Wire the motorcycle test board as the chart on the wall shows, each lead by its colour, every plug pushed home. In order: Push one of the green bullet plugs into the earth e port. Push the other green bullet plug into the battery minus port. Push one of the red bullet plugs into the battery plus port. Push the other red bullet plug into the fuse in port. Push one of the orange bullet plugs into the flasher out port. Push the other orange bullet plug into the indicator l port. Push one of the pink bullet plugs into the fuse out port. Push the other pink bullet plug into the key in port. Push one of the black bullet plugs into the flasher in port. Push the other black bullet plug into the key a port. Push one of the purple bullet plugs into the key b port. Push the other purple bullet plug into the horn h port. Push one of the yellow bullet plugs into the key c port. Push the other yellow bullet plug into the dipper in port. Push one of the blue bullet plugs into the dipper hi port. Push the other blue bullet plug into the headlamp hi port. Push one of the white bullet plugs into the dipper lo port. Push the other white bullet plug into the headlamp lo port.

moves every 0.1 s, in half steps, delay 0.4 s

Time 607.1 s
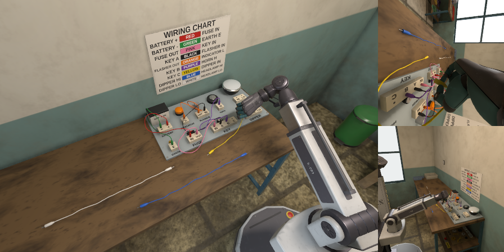C550 R557669419439570537448500415000t518537604i519558604m507532570r492529564l483531557e607641401

R499578516t501511494
R501564504
R503540500
R501522501t501509495i502491495
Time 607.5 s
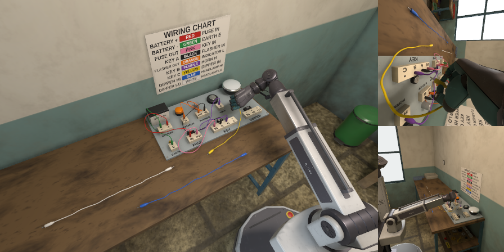C550 R552676436439570537448499415000t518537604i519558604m507532570r492529564l483531557e602644419

R501514501t501505497i501494497l501500500
R500510500t501504498i501495498
hold
Ri501495497l501500501
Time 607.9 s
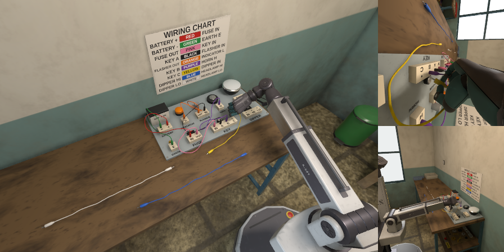C550 R552688437439570537447500415000t518537604i519557604m507532570r492529564l483531557e602656420

hold
hold
hold
R500506503503500511500
